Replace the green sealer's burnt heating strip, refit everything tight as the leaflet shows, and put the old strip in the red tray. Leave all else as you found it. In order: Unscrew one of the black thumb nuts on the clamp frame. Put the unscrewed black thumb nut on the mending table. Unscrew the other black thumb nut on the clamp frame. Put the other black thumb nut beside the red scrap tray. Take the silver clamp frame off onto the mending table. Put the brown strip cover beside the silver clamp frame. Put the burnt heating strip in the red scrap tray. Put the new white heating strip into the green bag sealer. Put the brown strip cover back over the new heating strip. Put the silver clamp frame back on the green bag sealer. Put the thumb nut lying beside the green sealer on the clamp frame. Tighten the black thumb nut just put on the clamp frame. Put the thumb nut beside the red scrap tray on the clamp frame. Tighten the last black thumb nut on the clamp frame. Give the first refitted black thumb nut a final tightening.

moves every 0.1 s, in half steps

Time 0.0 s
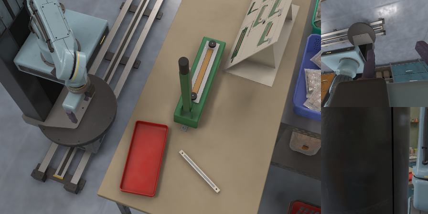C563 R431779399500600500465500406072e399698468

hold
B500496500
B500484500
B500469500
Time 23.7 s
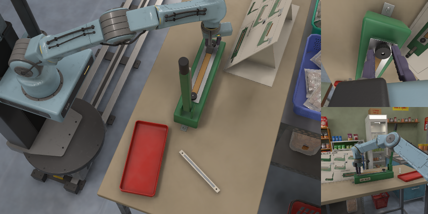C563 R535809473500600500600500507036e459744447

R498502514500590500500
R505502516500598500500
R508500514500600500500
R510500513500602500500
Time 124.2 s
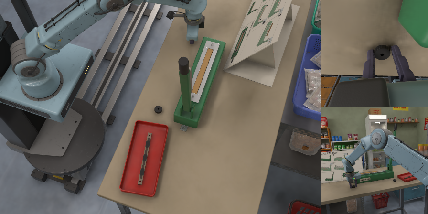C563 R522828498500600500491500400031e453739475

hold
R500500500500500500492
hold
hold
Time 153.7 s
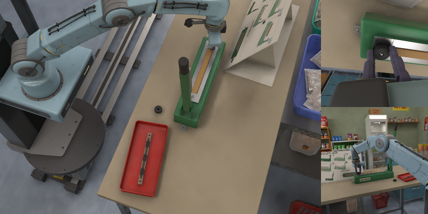C563 R539810477500600500493500400026e459745465

R511502494500610500500
R511502491500610500500
R509502488501612502500
R506502488501610502500
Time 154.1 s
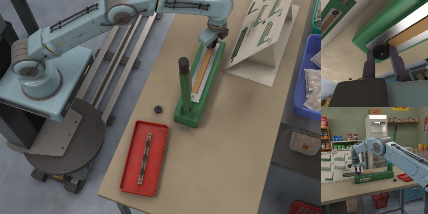C563 R541810476500600500428500431026e461749469

R505502486500610500500
R502502486500606500500
R499502486500608500500
R496502485500606500500
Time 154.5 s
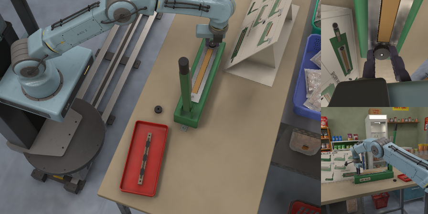C563 R542810473500600500401500517026e461750471

R495502487501606502500
R491502489501606502500
R493502491500582500500
R495502494500540500500
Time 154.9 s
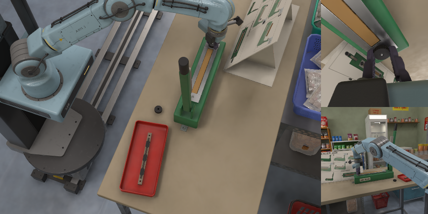C563 R541810471500600500438500579026e460749474

R498502497
hold
hold
R500500500500500500500
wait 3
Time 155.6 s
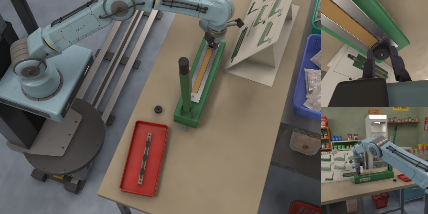C563 R541810471500600500442500582026e460749475

R500500500500500500510
R500500500500500500505
hold
hold
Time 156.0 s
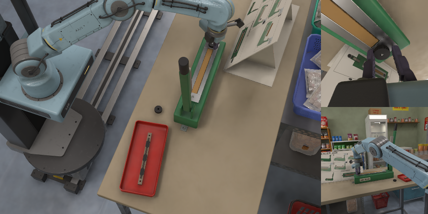C563 R541810471500600500442500582031e460749475

R500500497500498500506
R501500494
R502492493
R502476496
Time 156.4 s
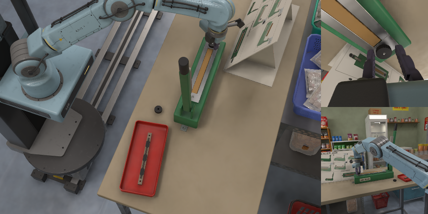C563 R541808470500600500442500581037e460749474

R496466495498494501500
R486470485498486504500
R473484473497474505500
R460500458494458505500
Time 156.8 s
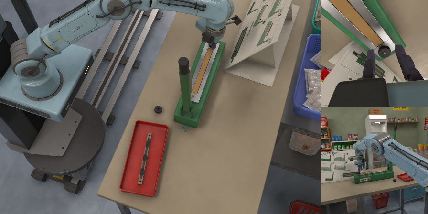C563 R537803466498600498430500571037e458745472

R444510445492442506500
R430518430488428507500
R423520421485420507500
R419520419485416504500
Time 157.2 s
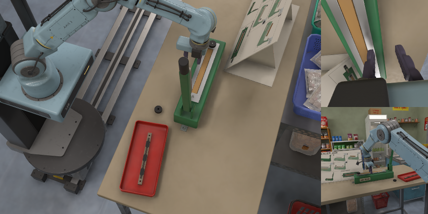C563 R522807450498599487403501523037e448731469

R422520419484416502500
R424520420483416501500
R426518421483418498500
R424518420485418497500
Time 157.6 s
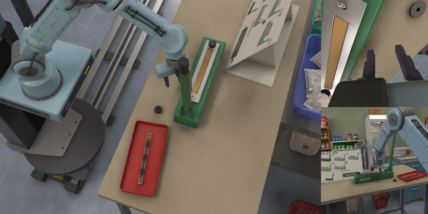C563 R507811435508597478406501467037e436717461

R429518426488422494500
R439516436489432493500
R452512449491446492500
R466508466495462494500
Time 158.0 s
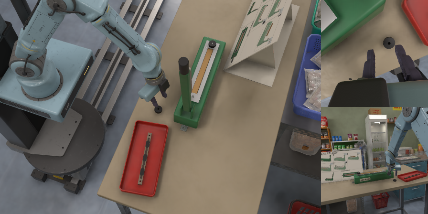C563 R492815420526594479437500422037e425709449

R480504480498478497500
R493502491499490498500
hold
R500500500
hold
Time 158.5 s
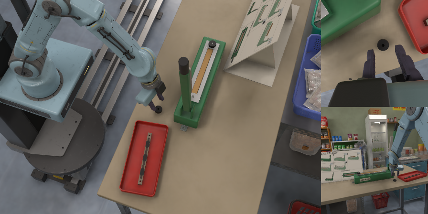C563 R491816418528594481443500418037e422708445

hold
R500514500
R500528500
R501538502498500501500
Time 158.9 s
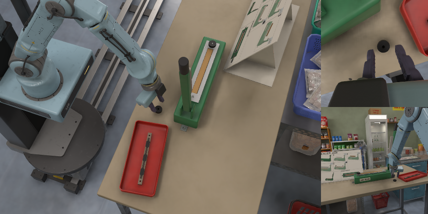C563 R491819418528594481443500418037e424709445

R501540502
R500536500
R499528498500500500494
R498514497
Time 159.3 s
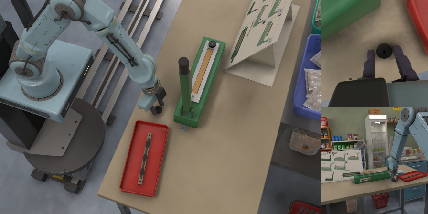C563 R491827418528594480443500418031e430713446

R495504494
R497500492
hold
hold
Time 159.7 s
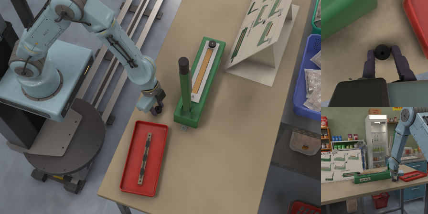C563 R490827417528594480443500418031e430713445

R500500500500500500491
hold
hold
hold
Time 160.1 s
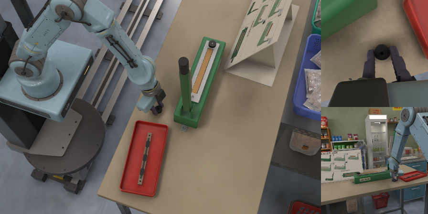C563 R490827417528594480443500418027e430713445

hold
R500500500500500500494
hold
hold
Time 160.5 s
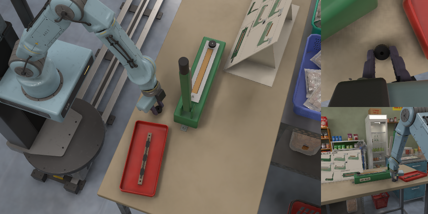C563 R490827417528594480443500418027e430713445

R500478500
R504454502
R517436505500502500500
R533430507
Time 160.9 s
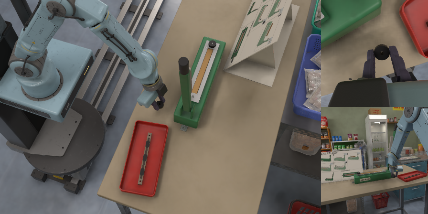C563 R493816418528594480442500418027e425710445

R560434514500502500500
R585442517500504500500
R601458522500504500500
R598470522500504500500
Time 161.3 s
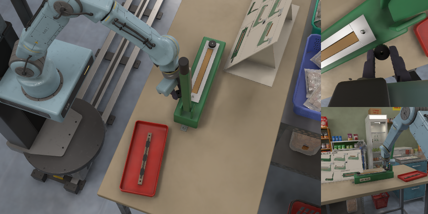C563 R511805422527594479440499420027e429712448

R581480516500504500500
R556490507
R528500491500502497500
R508508481
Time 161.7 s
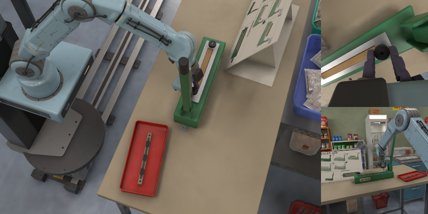C563 R522803422527594479438500421027e437718448

R499506486
hold
hold
R499500498
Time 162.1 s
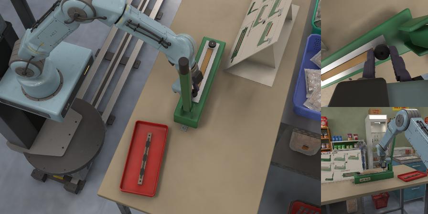C563 R522804421527594479438500421027e437718447

hold
R500500500
R500502500
R498506501
R498510501
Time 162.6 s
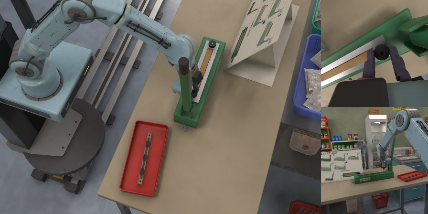C563 R521804421527594479438500421027e437718447

R498510501
R500510500
R500510500
R500510500
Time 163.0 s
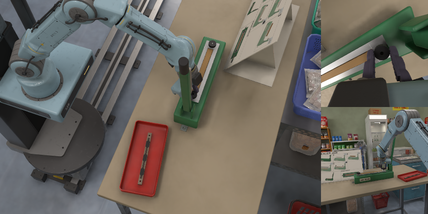C563 R521807421527594479438500421027e438719447

R500510500
hold
R500504500
hold
hold
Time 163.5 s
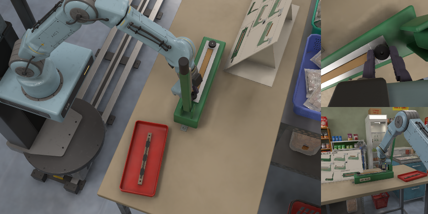C563 R521808421527594479439500421027e438719447

R502502496501544502500
R505502491501588502500e537532550
R503502488500606500500
R502502486500610500500
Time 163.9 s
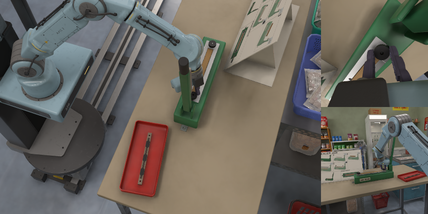C563 R522808419513594468407500462027e444725456

R499502486500614500500
R496502485499612498500
R493502488499612498500
R491502489499612498500
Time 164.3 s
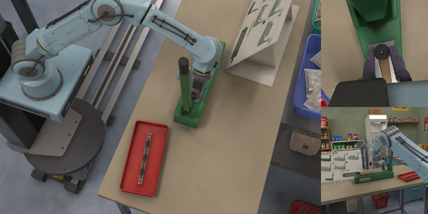C563 R522808417484594469410499544027e455738460

R490502490499612498500
R487502493499610498500
R486502495499612498500
R488502497500606500500
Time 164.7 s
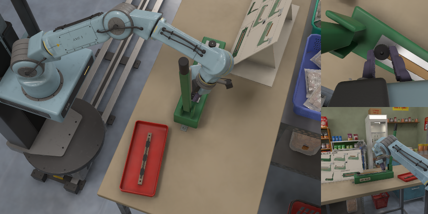C563 R519808415467594491473500596027e462749453

R492502496500568500500
R497502492497520500510
R505502491499464498500
R512502493500416500500
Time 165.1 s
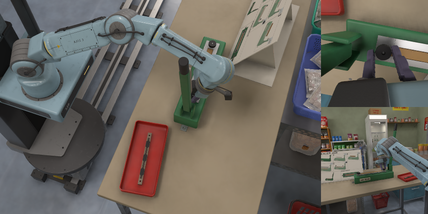C563 R519808414466594497490500600036e463751451

R515498503500394500500
R517498509499390498500
R516498510499390498500
R513498513500390500500
